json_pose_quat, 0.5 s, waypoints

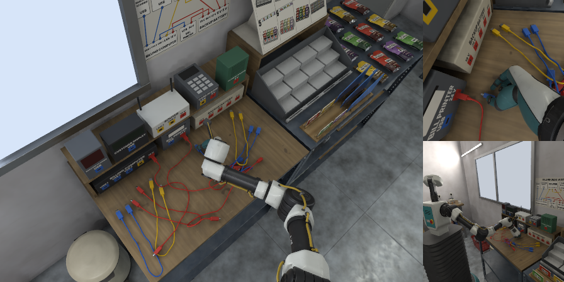R 441 -644 851, 67 0 -75, -46 -79 -41, 7, tips 15 31 124, 15 63 126, 7 44 74, -10 41 66, -22 39 60. Base. Camera 228 -53 1967, 14 -49 -86, -93 -35 5
{"arm": {"position": [0.441, -0.644, 0.851], "rotation": [0.118, -0.883, 0.306, -0.336], "gripper": 0.007, "thumb": [0.015, 0.031, 0.124], "index": [0.015, 0.063, 0.126], "middle": [0.007, 0.044, 0.074], "ring": [-0.010, 0.041, 0.066], "little": [-0.022, 0.039, 0.060]}, "base": [0.000, 0.000, 0.000]}

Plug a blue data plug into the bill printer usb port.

{"arm": {"position": [0.448, -0.633, 0.850], "rotation": [0.082, -0.893, 0.296, -0.328], "thumb": [0.015, 0.032, 0.125], "index": [0.015, 0.062, 0.125], "middle": [0.007, 0.044, 0.073], "little": [-0.021, 0.039, 0.060]}}
